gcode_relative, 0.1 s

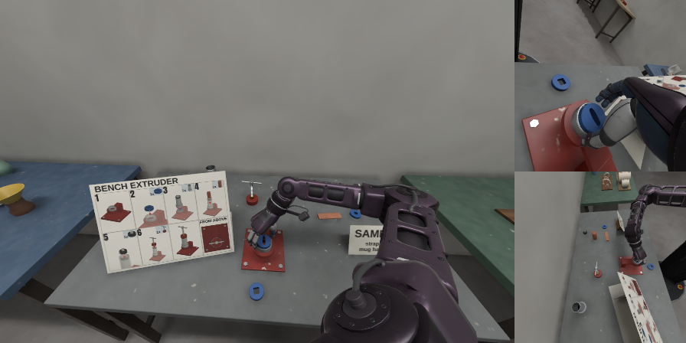R 368 -253 106, 0 0 -100, 9 100 0, 55, tips 12 4 104, 21 72 106, 6 71 105, -9 36 47, -18 35 43. Base. Camera 121 -54 616, 65 -47 -59, -58 -81 0

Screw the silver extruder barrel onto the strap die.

G91 G1 X0.4 Y-0.1 Z3.3 A0.0 B0.0 C-0.5 S65.4
M100 (thumb) 0.0 2.1 0.1
M100 (middle) 0.0 -1.3 0.1
M100 (little) 0.4 0.3 1.0
